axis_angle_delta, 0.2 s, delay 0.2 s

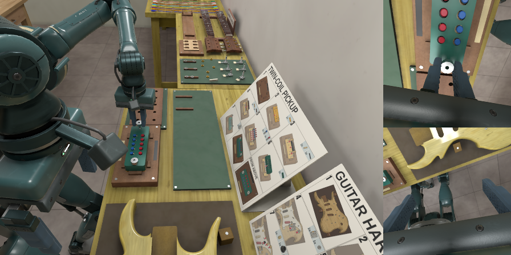R 364 -220 1163, 0 0 -100, 0 -100 0, 110. L 337 198 933, 0 0 -100, -100 -1 0, 20. Base. Camera 525 -386 1471, -2 73 -68, 100 7 5

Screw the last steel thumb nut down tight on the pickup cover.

right position: 0.0 0.0 0.0
left position: 0.0 0.2 -0.6; gripper: 1.4
base: 0.0 0.0 0.0
